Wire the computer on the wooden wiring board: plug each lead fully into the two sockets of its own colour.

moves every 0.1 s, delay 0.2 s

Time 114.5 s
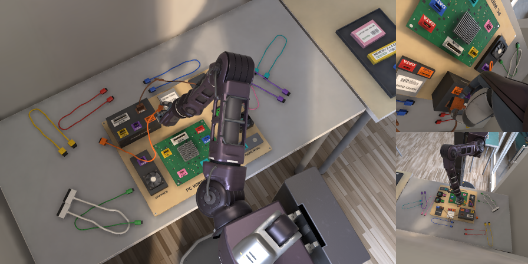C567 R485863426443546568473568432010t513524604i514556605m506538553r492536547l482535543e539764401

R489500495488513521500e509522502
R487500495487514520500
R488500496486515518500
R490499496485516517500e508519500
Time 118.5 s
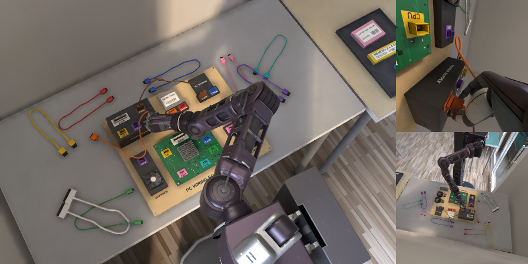C567 R476873423453552571415496447011t513523604i513555605m506538553r492536547l482535543e556797399

hold
hold
hold
hold
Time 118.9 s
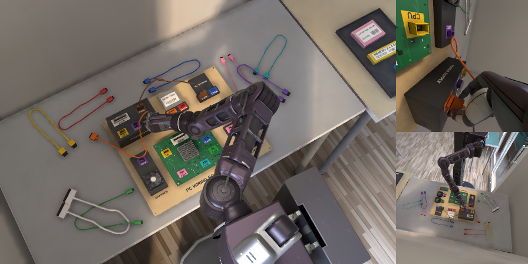C567 R476873423453552571415496447011t513523604i513555605m506538553r492536547l482535543e556797399

hold
hold
hold
hold
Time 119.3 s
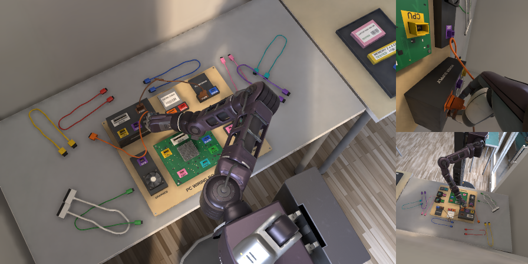C567 R476873423453552571415496447011t513523604i513555605m506538553r492536547l482535543e556797399

hold
hold
Rt500509498
Ri502491498
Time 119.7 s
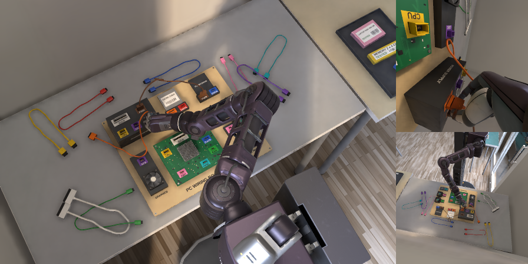C567 R476873423453552571415496447011t513523604i513555605m506538553r492536547l482535543e556797399

R499501499t501511497i502490497
R499503500e502507498
R499505500t502511497i502488496e505511496
R499506500500501500500t503514496i502486495e503510497
